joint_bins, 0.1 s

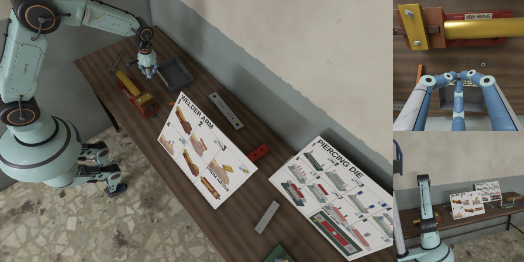R joints 1 24 93 0 55 -63, 504 -12 126, -2 0 -100, 47 88 -1, 8, tips 0 -11 146, 11 6 147, -10 6 146. Torso joints 262. Base. Camera 213 -737 930, 32 36 -88, 81 -59 6

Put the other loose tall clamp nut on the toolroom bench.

127 134 130 129 119 155 0 128 128 128 128 128 128 128 128 128 128 128 128 128
